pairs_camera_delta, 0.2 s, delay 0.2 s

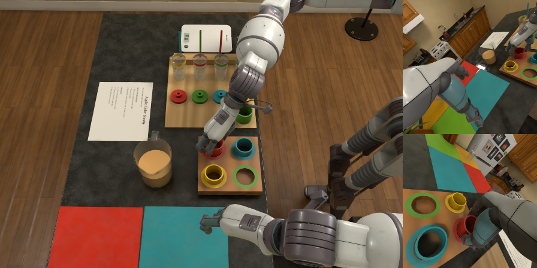R 47 32 1221, -9 47 88, -71 59 -39, 53, tips 22 21 153, 30 94 155, 6 94 155. L 87 235 835, 0 53 84, 90 36 -23, 119, tips 21 14 152, 30 -130 154, 6 -130 154. Base. Camera 1125, 1 -54 -84

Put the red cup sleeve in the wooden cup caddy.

R: position x=+2 y=+5 z=+4 rotation rx=+0.1 ry=-0.1 rz=+0.1 grip=-15 thumb thumb_x=+1 thumb_y=+11 thumb_z=-1 index index_x=+0 index_y=-6 index_z=-1 middle middle_x=+0 middle_y=-3 middle_z=-1 | L: position x=+0 y=+0 z=+0 | base forward=+0 left=+0 turn_left=+0.0
